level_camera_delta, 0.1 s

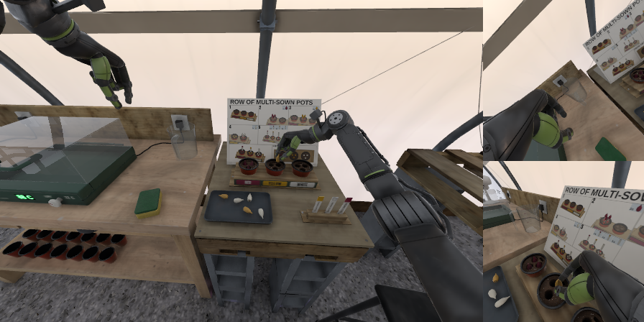R 150 351 519, -53 81 -26, -45 0 89, 2, tips 16 34 125, 16 58 126, 7 44 68, -10 41 61, -21 40 55. L -296 112 413, 0 100 0, -6 0 -100, 12, tips 15 -28 125, 15 -66 125, 6 -44 74, -10 -40 66, -22 -39 59. Base. Camera 461, 0 59 81, 100 0 0

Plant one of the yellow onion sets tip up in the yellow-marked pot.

R505514501499500499498t501506498i501493498m500500500r500500500l500500500 L500500500500500500501t500500500i499499500m500500500r500500500l500500500 B500500500
